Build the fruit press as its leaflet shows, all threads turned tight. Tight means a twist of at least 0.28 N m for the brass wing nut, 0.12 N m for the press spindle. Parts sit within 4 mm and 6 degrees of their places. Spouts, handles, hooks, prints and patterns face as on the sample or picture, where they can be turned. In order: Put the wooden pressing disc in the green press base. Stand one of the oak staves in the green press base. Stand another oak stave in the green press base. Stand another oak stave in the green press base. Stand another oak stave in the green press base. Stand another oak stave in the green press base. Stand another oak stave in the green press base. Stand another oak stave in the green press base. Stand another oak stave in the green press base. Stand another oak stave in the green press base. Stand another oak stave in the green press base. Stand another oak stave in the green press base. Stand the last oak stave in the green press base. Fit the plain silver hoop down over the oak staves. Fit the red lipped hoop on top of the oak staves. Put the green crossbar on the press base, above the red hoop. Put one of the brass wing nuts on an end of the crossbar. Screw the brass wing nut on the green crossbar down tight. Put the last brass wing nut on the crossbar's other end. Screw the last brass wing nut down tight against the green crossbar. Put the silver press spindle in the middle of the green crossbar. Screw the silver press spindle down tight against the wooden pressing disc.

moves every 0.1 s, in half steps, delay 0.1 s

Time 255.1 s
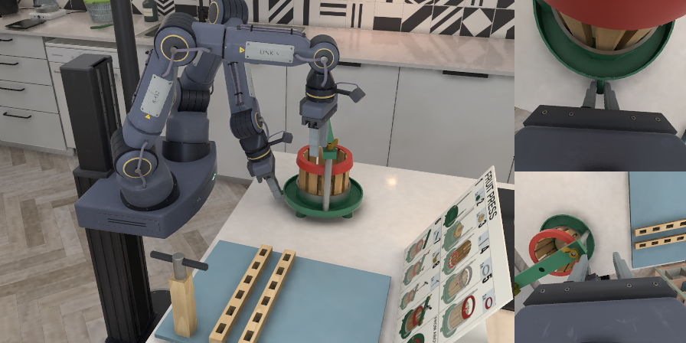C529 R532638526500600499456500410047e454571531 L511690560537593498496499400013e477577611

R518500543501488501500
R536500532500488500500
R546500514500488500500
R548500499500488500500
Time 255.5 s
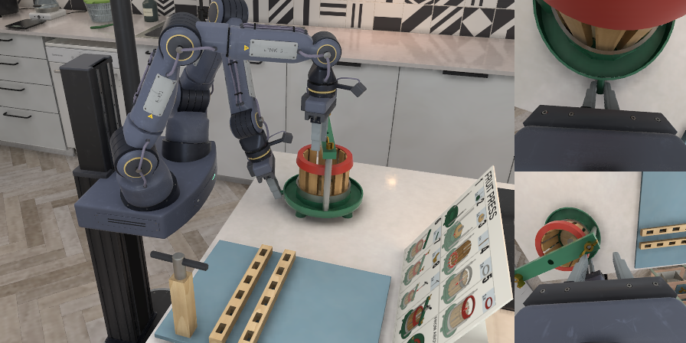C529 R535638534499600499464499407047e457573534 L511690560537593498496500400013e477577611

R543500482500490500500
R536500471500490497500
R518498458501488499500
R500498453500488500500
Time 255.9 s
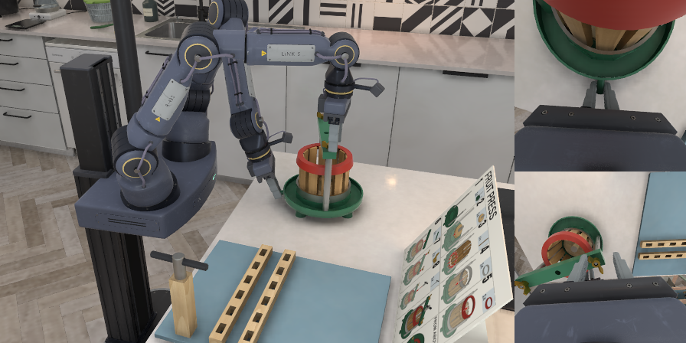C529 R544638531499600500471499404047e466578534 L511690560537593498496499400013e477577611

R480498461499490499500
R464498470499490499500
R457498489500488500500
R456498503499488501500
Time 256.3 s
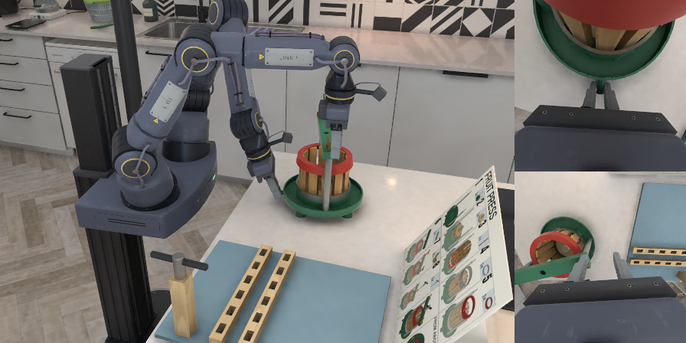C529 R542638523500600500479500402047e464577530 L511690560537593498496499400013e477577611

R458498520499488501500
R465498533500488500500
R483500543500488500500e488488517
R503500547500488500500
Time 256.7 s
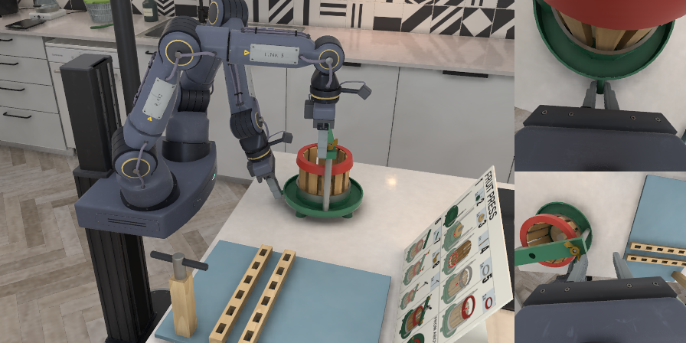C529 R534638526500600500488500401047e456573529 L511690560537593498496499400013e477577611

R524500543500488500500
R536500532501488501500
R546500517500488500500
R545500502500488500500
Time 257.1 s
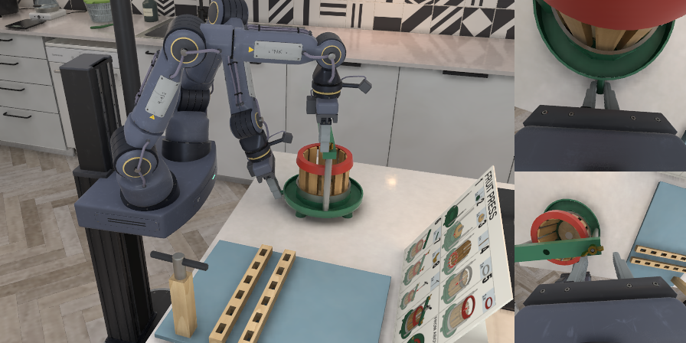C529 R538638533500600499496499400047e460574533 L511690560537593498496500400013e477576611

R544500486500490500500
R536500471500490500500
R518498458499488499500
R497498456499488499500
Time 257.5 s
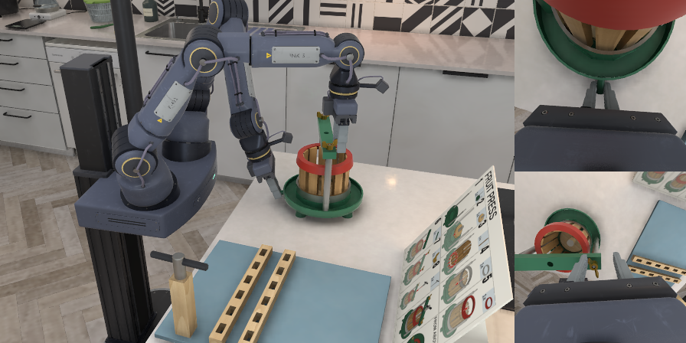C529 R547639531499600500504500400047e469580533 L511690560537593498496499400013e477576611

R477498461499490499500
R463498472500490500500
R457498489500488500500
R456498503500490500500
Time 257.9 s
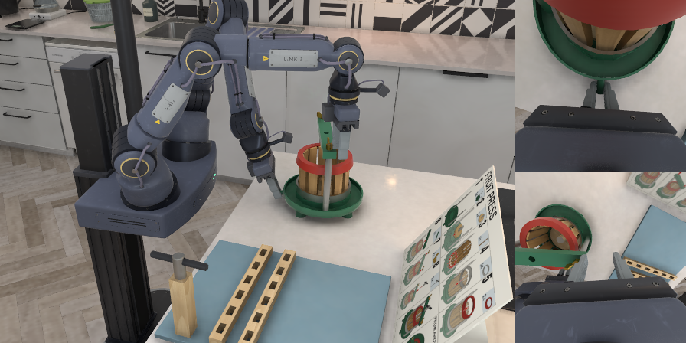C529 R544639523500600500512500401048e466578529 L511690560537593498496499400013e477576611

R455498520
R462498530
R477498525
hold
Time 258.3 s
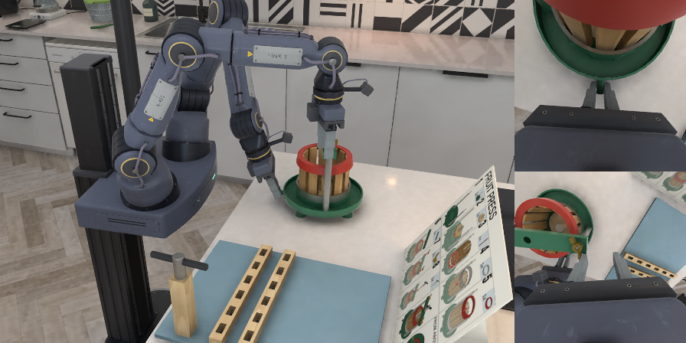C529 R536639525500600500516500401047e458573528 L511690560537593498496499400013e477576611

hold
R498500504500498500500
hold
hold
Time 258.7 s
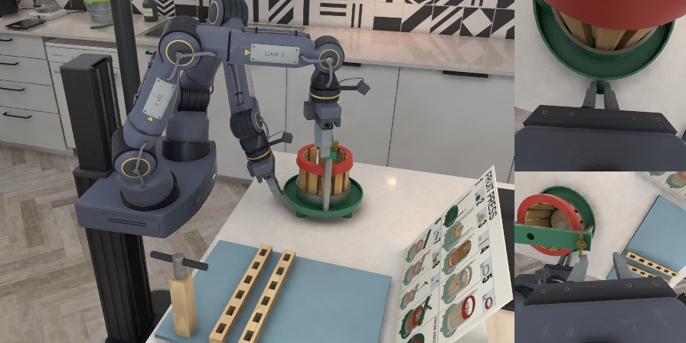C529 R535639527500600499517500401047e457573529 L511690560537593498496499400013e477576611

R504498521
R513500540
R527500543
R534500531
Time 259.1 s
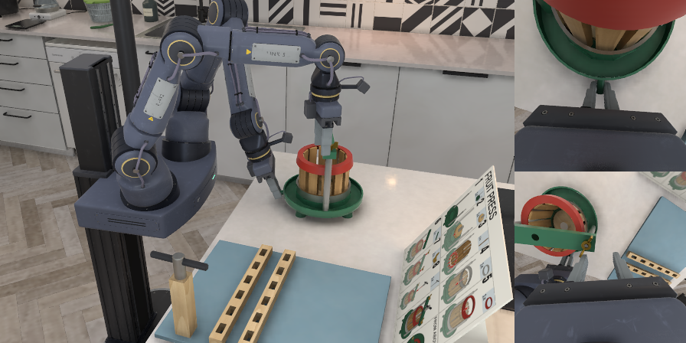C529 R536639530500600499517499401047e458573530 L511690560537593498496500400013e477576611

R538498514
R537498504
R530498494
R520500489
